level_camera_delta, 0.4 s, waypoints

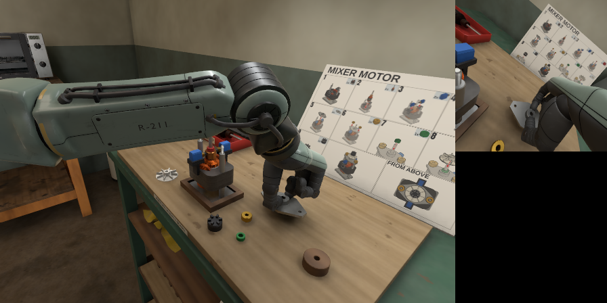R 119 305 402, 0 100 0, 77 0 63, 6, tips 23 37 128, 25 73 130, 8 52 81, -13 49 73. Camera 350, 1 43 90, 100 -2 0

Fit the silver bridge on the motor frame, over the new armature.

R462418518500501501494t501510496i501491495m500500495r500502496
